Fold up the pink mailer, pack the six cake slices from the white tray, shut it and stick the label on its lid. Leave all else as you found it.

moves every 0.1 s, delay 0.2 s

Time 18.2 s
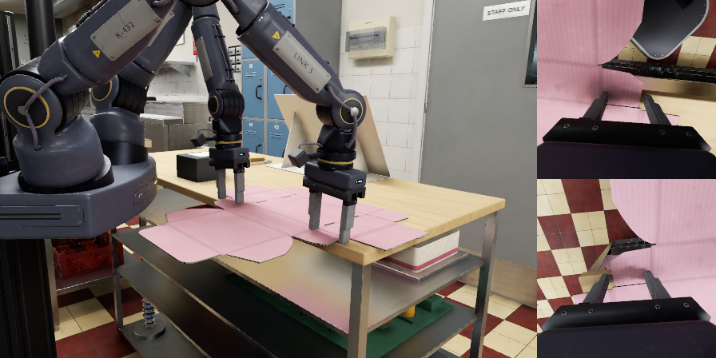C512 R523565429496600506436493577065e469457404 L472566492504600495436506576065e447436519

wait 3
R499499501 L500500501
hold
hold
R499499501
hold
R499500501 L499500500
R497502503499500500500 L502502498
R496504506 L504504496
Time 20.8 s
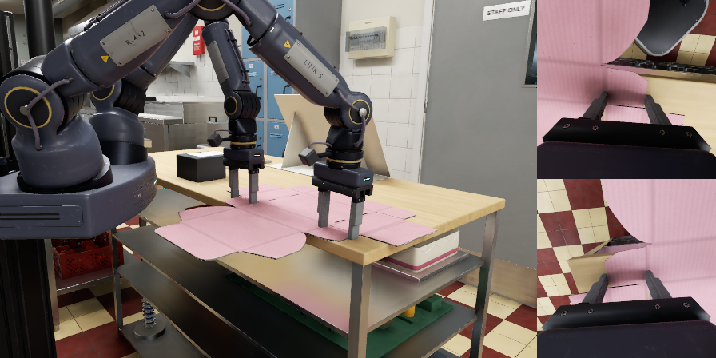C512 R529566436497600503437495577067e473460410 L480566495502600496436504576066e451439524

R494489506 L503488495
R494486507 L504485494
R493484508 L505483493
R491483511 L508482491
R488483513 L510481488
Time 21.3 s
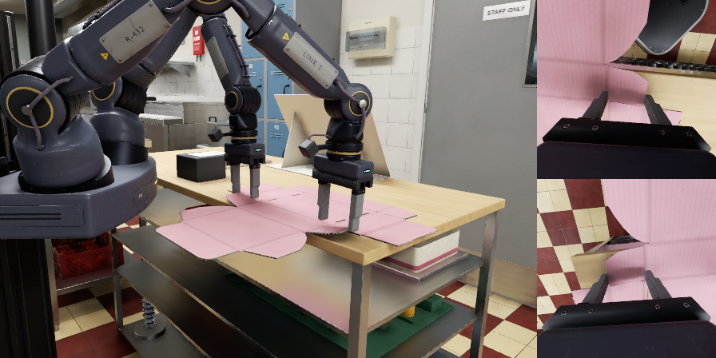C512 R529562437497600504436495577067e471458410 L481562495502600496436505577067e449437526

R485486517 L514483483
R482490520502500503500 L517488480
R480495523503500504500 L519493476496500496500
R478501525506500506500 L521499474494500494500e508507498
R477506526509499509500 L523504473490500491507e509508501
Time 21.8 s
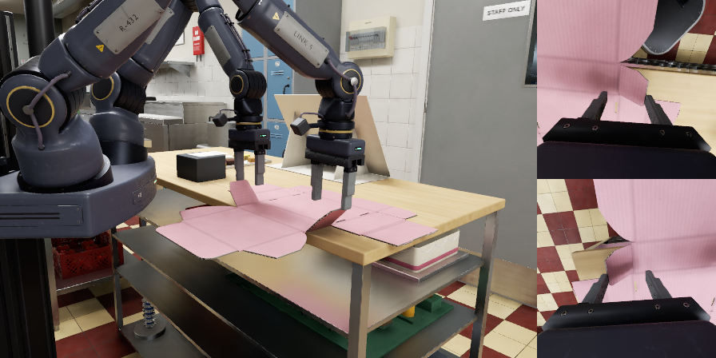C512 R525553442498600503437496577067e467451411 L484553491501600497436503577068e446434526

R478513525512499511500 L522511473486501489500
R481521522514499513500 L519520477484501487500
R484528518515499514500 L513529483485501488500
R490531512515499514500 L512526489485500488500
R493512508514500511500 L505510492486500488500
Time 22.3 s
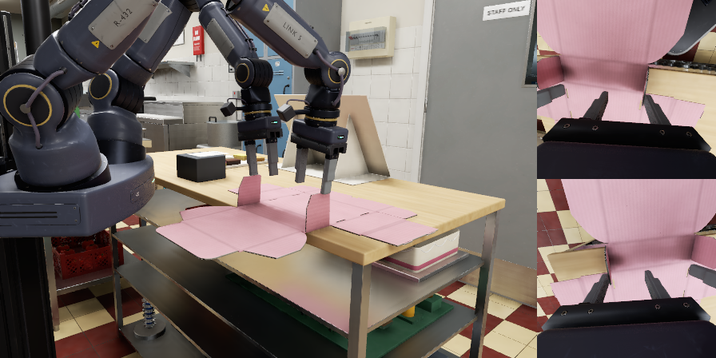C512 R517548452490599513437484576065e466450411 L492550481511599487437517576065e448436526

R492510506510500508500 L501509495490500491500
R494510504507500505500 L501509496494500494500
R496510503 L502510497
R497508501 L501508498498500499500
R498505501 L500505499
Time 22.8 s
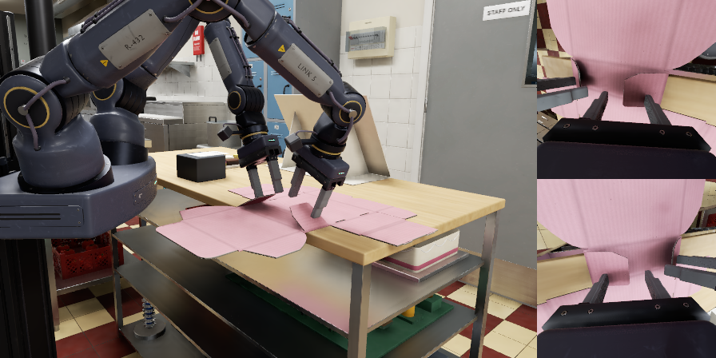C512 R513559456473591531442459570065e473462405 L496559477526591469442540570065e452440527

hold
hold
R502489496498500499500 L496490504502500502500
R507477490495500496500 L491478510505500504500
R516471480491500493500 L483471520508500506500
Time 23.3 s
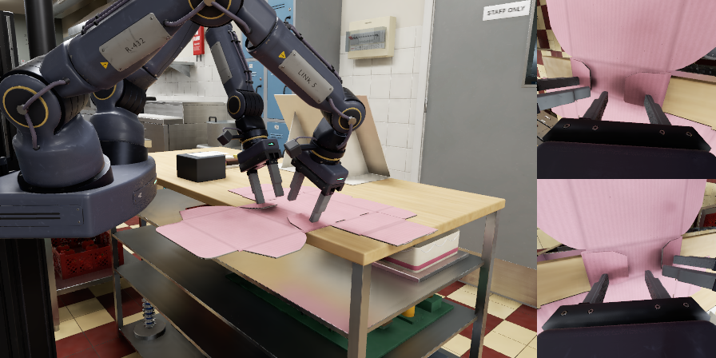C512 R513561456473591532442458570065e473463405 L496561476526591468442542570065e453441526

R520472475488500490500 L477472526511500509500
R518471478486500488500 L481472522513500512500
R511470487487500488500e484476509 L488470515514500512500
R504479494491500492500 L493476517510500508500
R499492499495500498500 L496487525
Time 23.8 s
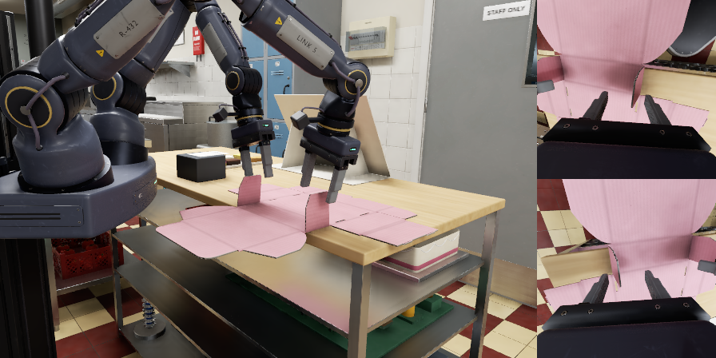C512 R520549447485597517438478575065e467453407 L489549486514597482438523575065e443433531

R491497509493500502500 L498491541
R483496520488500505500 L498489554
R472492532481499507500 L497487563
R466491537476499509500 L497487565
R465493538480499507500 L503489562500503500500
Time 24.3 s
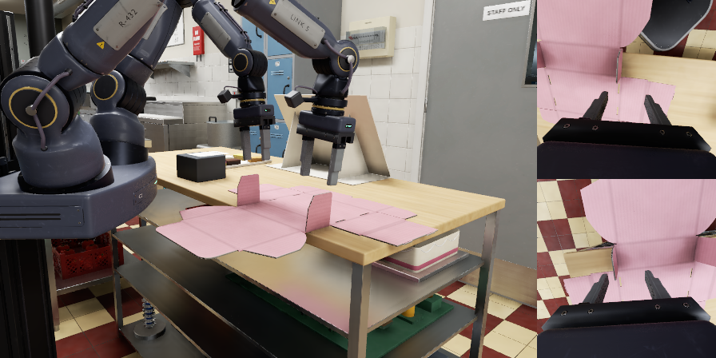C512 R519543449488599501437492577065e465448414 L488540502507599491437512576065e434429540

R467498536486500505500 L512493558501507500500
R467504537493500503500 L525499551502518501500
R463508543 L536503549503529501500e526522521
R460510545 L541506544503533501500
R459512545 L540507541503531501500
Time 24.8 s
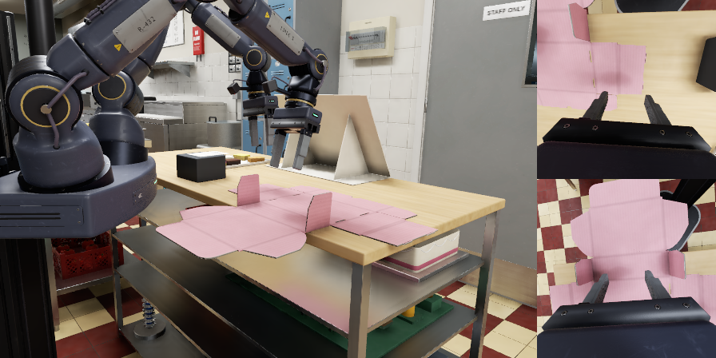C512 R502541469478594473436507577065e464449437 L493536533506599490446511584065e428430552

R464523532 L532506531503525500500
R472534514 L522503520502517500500
R480536501 L511501509501510500500
R488529495
R496516494
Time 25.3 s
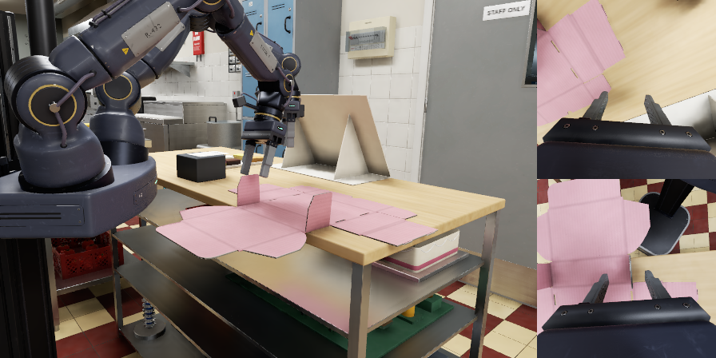C512 R485551487478593472436508577065e462451450 L510539551500600492490508599065e442442560

L499499499
R499501499
hold
hold
hold
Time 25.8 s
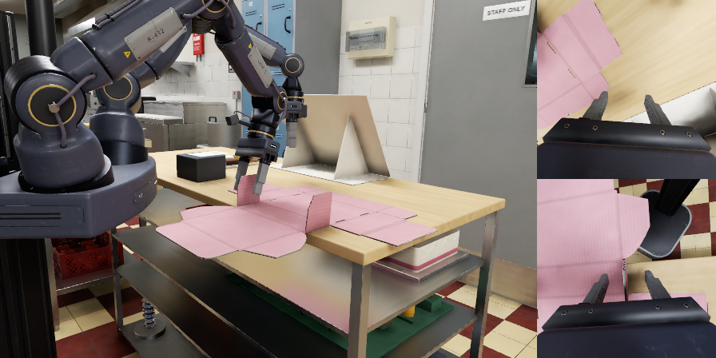C512 R482559486477593472436507577065e463453451 L512539552500600493494507600065e443443560

hold
hold
R499499498 L499498497
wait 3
R500500499500500500460
R500500499500500500460
R499499498500500500460
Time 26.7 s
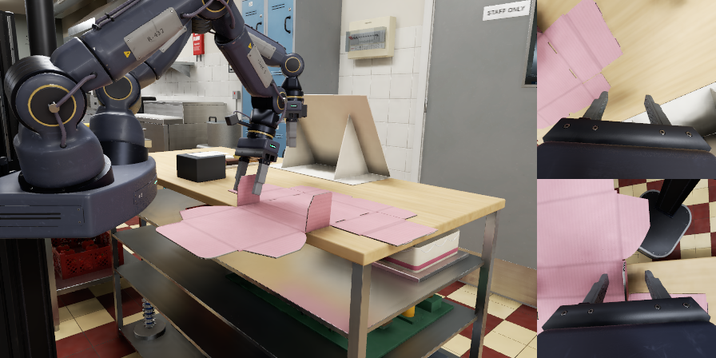C512 R482559485477593472436507577065e463453451 L512539552500600493493507600065e443443560

R499499499500500500460
R499499499500500500460
R499500499500500500472
hold
hold
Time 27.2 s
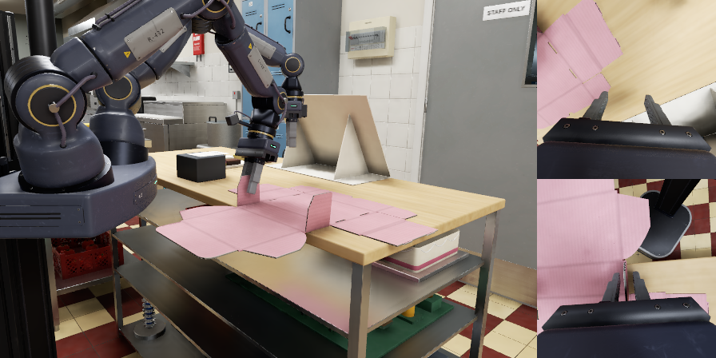C512 R482559485477593472436507577015e463453451 L512539552500600493493507600065e443443560

hold
R499499497501499499500
R499499494501496499500
R499499490500493500500
R499499488500491500500
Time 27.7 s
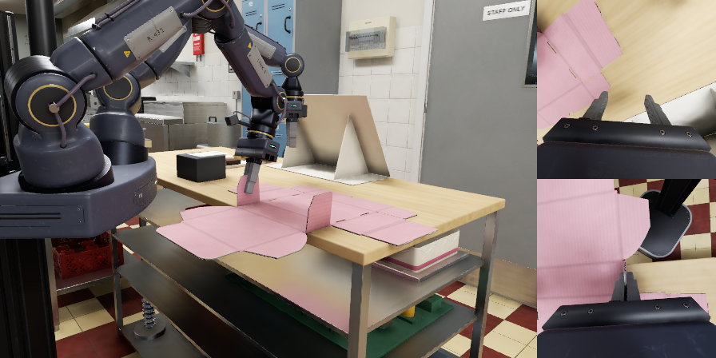C512 R482559485478594473435507576002e463453450 L512539552500600493493507600065e443443560

R499499485500489500500
R500499481500487500500
R501500477500485500500
R502500474500483500500
R502499472500481500500
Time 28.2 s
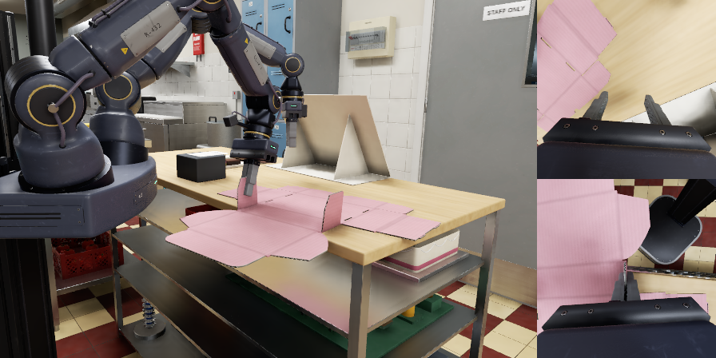C512 R482559478483594469422507562002e462450447 L512539552500600493493507600065e443443560

R504499472500481500500
R505499472500482500500
R506499472500482500500
R508499473500482500500
R509500473500482500500
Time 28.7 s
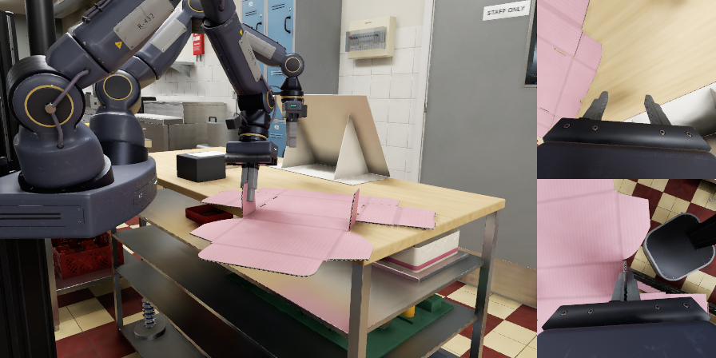C512 R484559464494594465406507534002e461446440 L512539552500600493493507600065e443443560

R510500475500482499500
R511499476500482499500
R513499476500482500500
R514499477500482500500e501498480
R515500479500481500500
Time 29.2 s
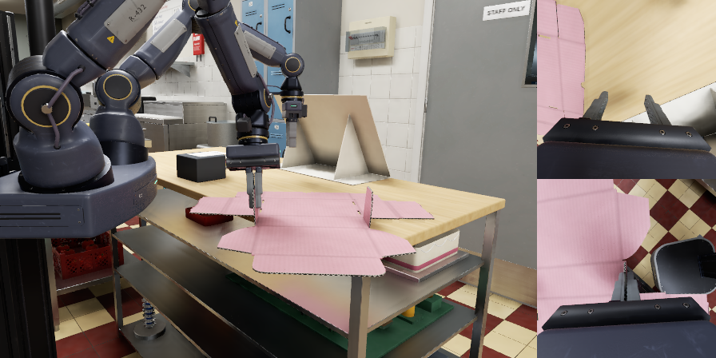C512 R489559451506594465400507502002e460442431 L512539552500600493493507600065e443443560

R516499481500482500500
R517499483500482500500
R518500484500482499500
R519500487500482499500
R521499488500481500500
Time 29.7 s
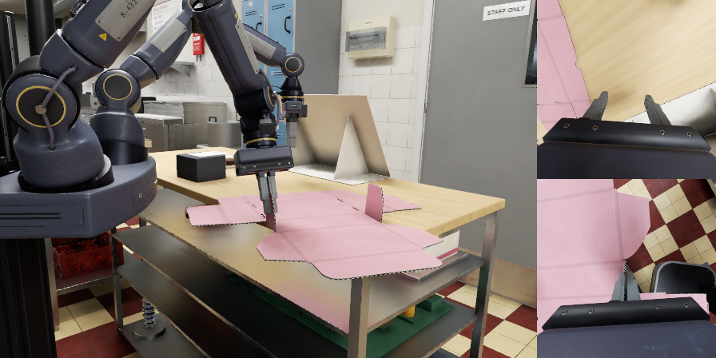C512 R497559441516594469405506469002e460441422 L512539552500600493493507600065e443443560

R522499492500482500500
R522500494500482500500
R522500497500482499500
R523499499501482499500
R524499501501481500500
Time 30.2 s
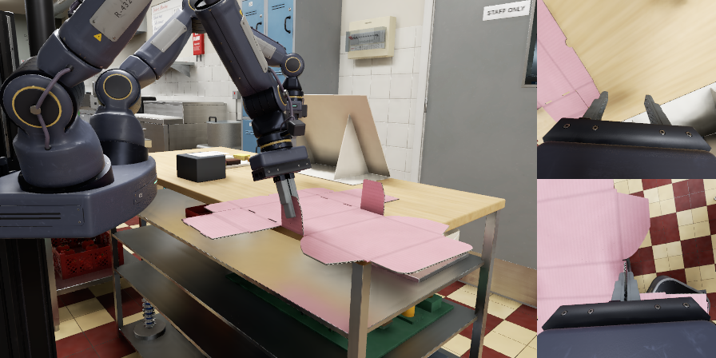C512 R509559437526594476420506440002e460442415 L512539552500600493493507600065e443443560

R524499504500481500500
R525500508500481500500
R525500511500482500500
R526500514500482500500
R526500516501482500500
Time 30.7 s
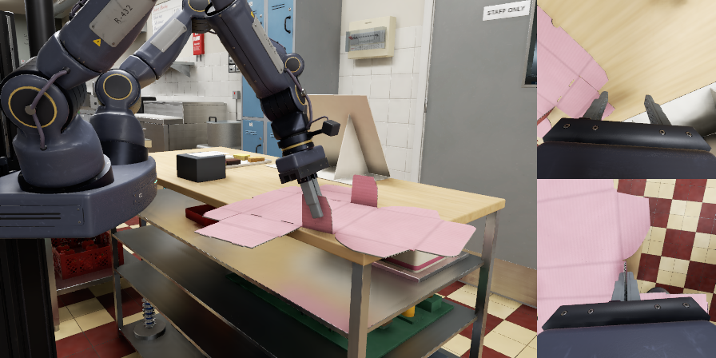C512 R522559439532594486445507417002e463446410 L512539552500600493493507600065e443443560

R527500520501481500500
R526500523501481500500
R526500527500481499500
R526500529500482499500
R525500530500483500500
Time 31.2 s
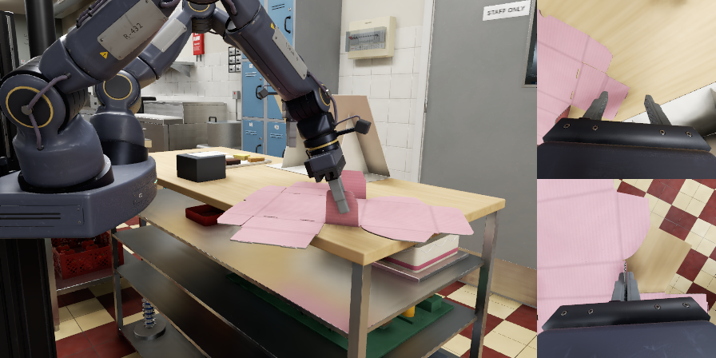C512 R536559448535594497474507404002e469454408 L512539551500600493493507600065e443443560

R521500527501486500500
R517500524501488500500
R513500520500490500500
R510500516500492500500
R507500512500495500500
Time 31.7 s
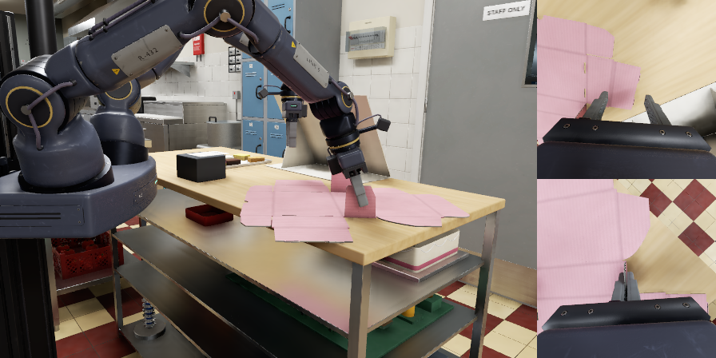C512 R547559462535594507500507400002e476465411 L512539552500600493493507600065e443443560

R503500507
R500500503501499500500
hold
hold
hold
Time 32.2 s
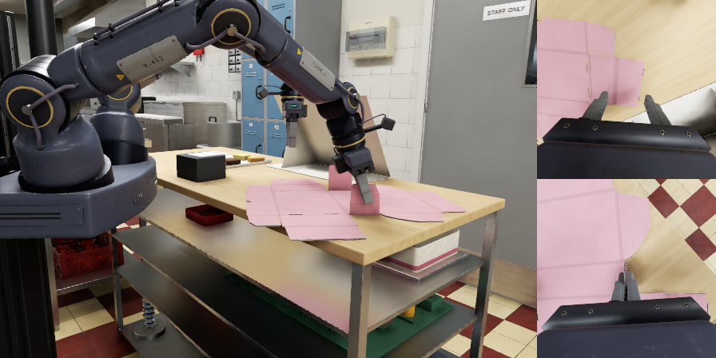C512 R550559466534594509507507400002e478469414 L512539552500600493493507600065e443443560

R499500500500500500540
R499500500500500500540
R499500500500500500540
R499500500500500500540
R499499500500500500540
R499498499500500500540
R499498499500500500530
hold
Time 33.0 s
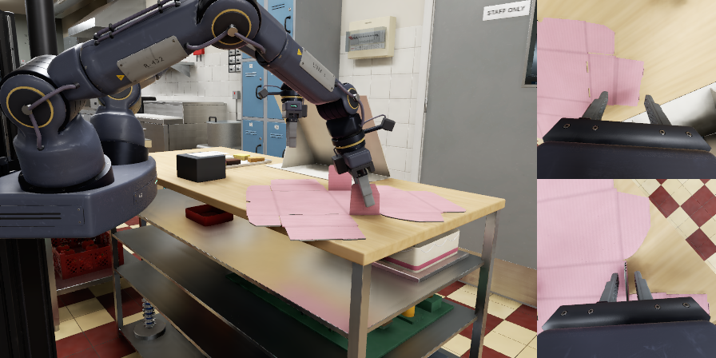C512 R550559466534594509507507400035e478469414 L512539552500600493493507600065e443443560

hold
hold
hold
hold
R497494499
R494484498
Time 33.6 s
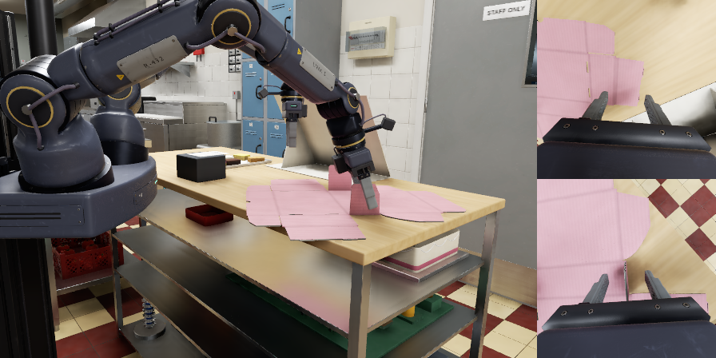C512 R550559466534594509507507400065e478469414 L512539552500600493493507600065e443443560

R489472495
R483462490500501500500
R480466486502509502500
R479479485506522505500
R476491482509535507500e488484492
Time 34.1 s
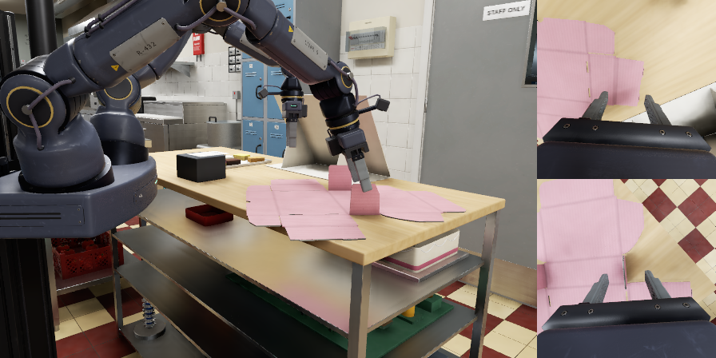C512 R545547464534593509505507400065e474461411 L512539552500600493493507600065e443443560

R471495478510545509500
R468496475512551511500
R468495476513553511500
R470496478513554511500
R473496480512552511500
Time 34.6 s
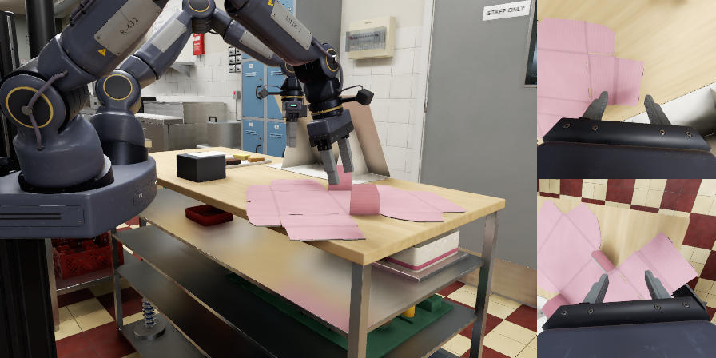C512 R532543454525597504438520424065e465450406 L512539552500600493493507600065e443443560

R477498482511553510500
R482501483509554510500
R489505486506554509500
R495509486504554508500
R499511485503555508500
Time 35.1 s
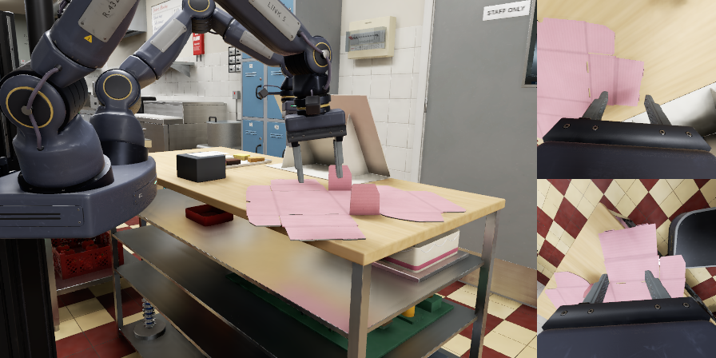C512 R520542445513599506401512510065e458443404 L512539551500600493493507600065e443443560

R502511484503554508500
R504512483503553508500 L500504500
R506512483503550507500 L502513502
R506512485503544506500 L503525505
R506510489502534505500 L505536507
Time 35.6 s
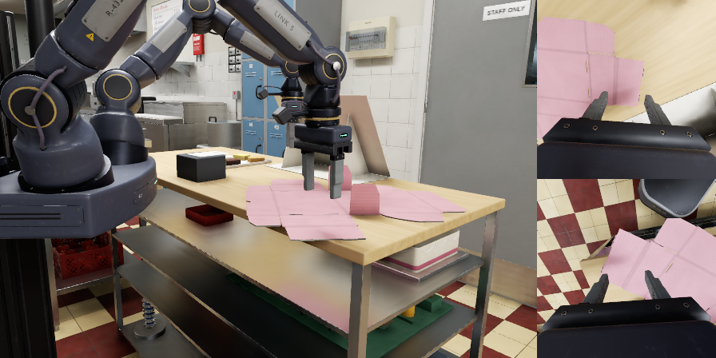C512 R521548437503600504451498587065e460443409 L512540552500600493493507600065e443443560

R503517493501522503500 L505543507
R501530494501510501500 L505544504
R498537495500503500500 L503539502
R498532497 L501529499
R499521500 L499517499
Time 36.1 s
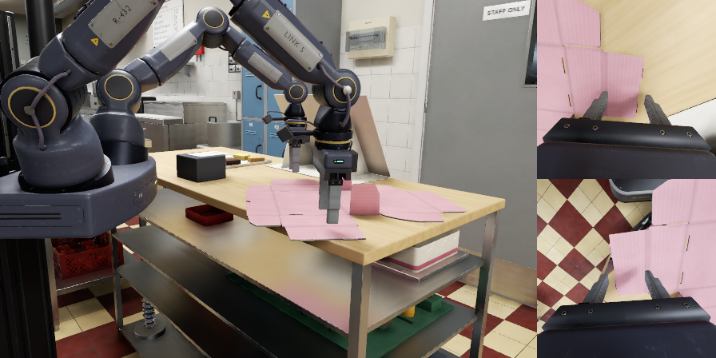C512 R523559432499600507493493600065e465449410 L515560555499600493493507600065e451453562

R499510500 L499507499
hold
hold
hold
hold
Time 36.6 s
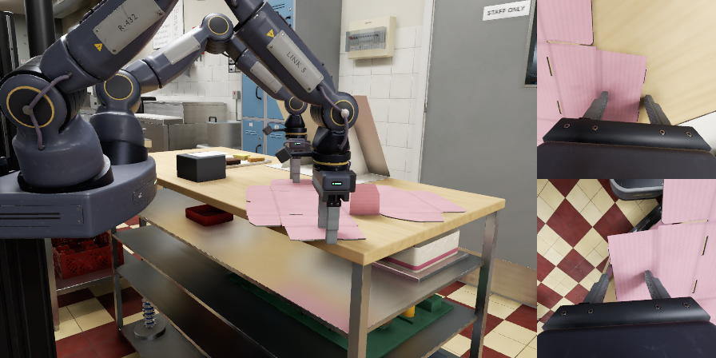C512 R523566432500600506493494600065e469454411 L515566554500600494493506600065e455457562

R497502504 L498502496
R496501507 L498502492
R496501510501500501500 L498502489499500500500
R496501511 L499502486
R498500508 L499501489
R498499506 L499499492
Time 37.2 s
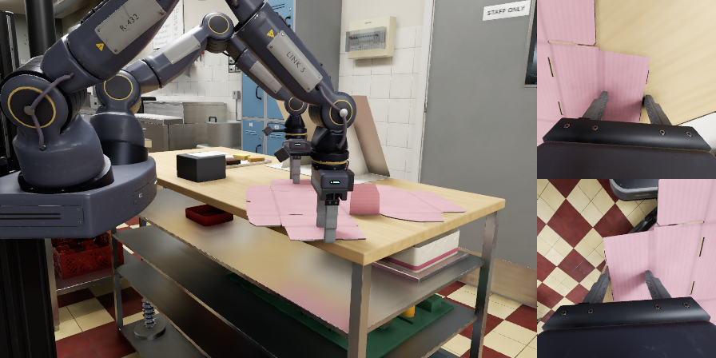C512 R523566434499600505494495600066e469453412 L515566553500600495493505600066e455457561

R498497505 L499497494
R498494505 L499495494
R498491505 L499491494
R499488505 L499488493
R499486506 L500485492
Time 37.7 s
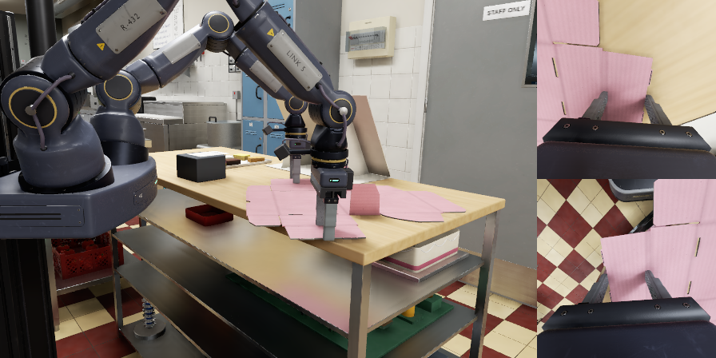C512 R522565435499600505494495600066e469453413 L515565552500600495493505600066e455456560

R499483509 L500483490
R498481513 L501481486
R498480516 L501481483
R497482519 L501482479
R497484523 L501484476
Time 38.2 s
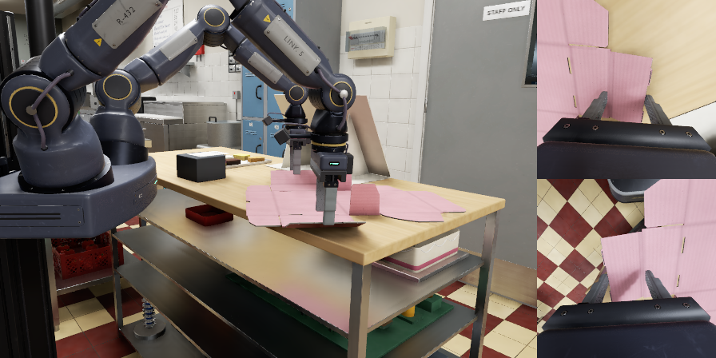C512 R522558436499600505494495600067e466449413 L515558550500600495493505600067e453452559

R497489525503499500500 L501489474497501500500
R497494525505499500500 L501494473495501500500
R497502523508499500500 L501502475493501499500e502506505
R498509521510499501500 L501509478490500499500e503510510
R498515518512499502500 L500516482488501500500
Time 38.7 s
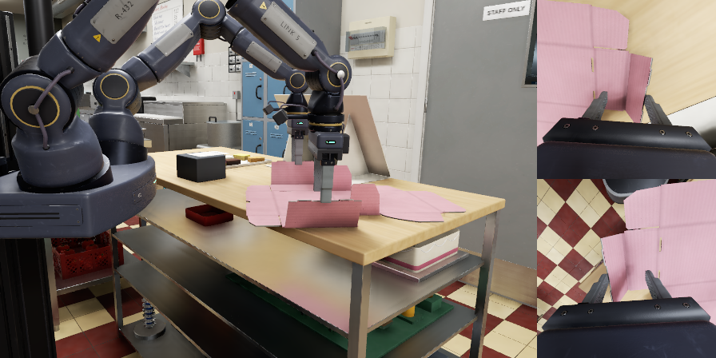C512 R522550445500600506494494600067e464446417 L516550541500600494493506600067e451448555

R498520517513499502500 L500520483486501500500
R500508512510500501500 L502506488490500499500
R497487513507500500500 L499487486494500499500
R495478516 L498478482496500499500
R496479520504500500500 L499478479496500500500
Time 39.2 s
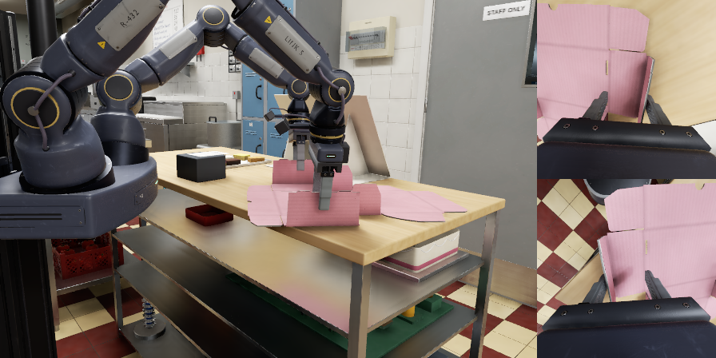C512 R522554452498598520494480598066e466449413 L517554535501598480493520598066e452452559

R497480524 L501480476496500500500
R497482526503500500500 L502483473
R497486527 L501486472498500499500
R497491525 L501490474
R498495516 L500494483
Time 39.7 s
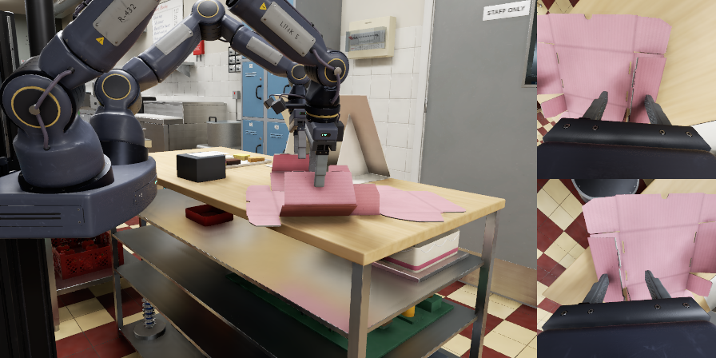C512 R520544463498597525494475597065e463446415 L517544524501597475493525597066e450448557

R499496504 L500496495500500500500
R500497484498500499500 L498496514503500500500
R502496469495499499500e497497488 L497496531506500500500
R503498457492500499500 L496497543508500501500
R503498454491500499500 L496498546509500501500
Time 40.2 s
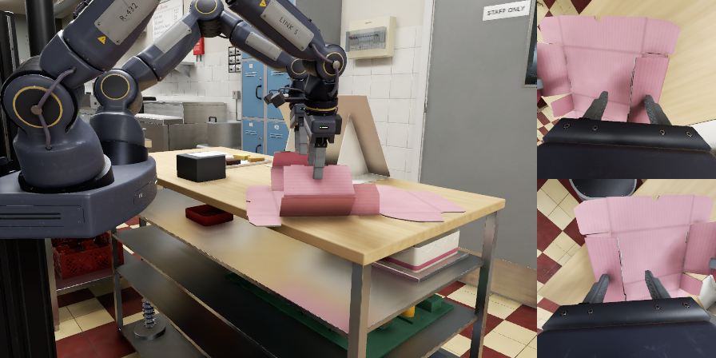C512 R520541464498597523494477597065e462445418 L517541522501597477493523597065e450446554

R502494454490500499500 L495494545509500501500
R500489459491500499500 L493489540509500501500
R489490475494500500500 L485491522506500500500
R475495492 L474495504503500500500
R459498503 L460498491
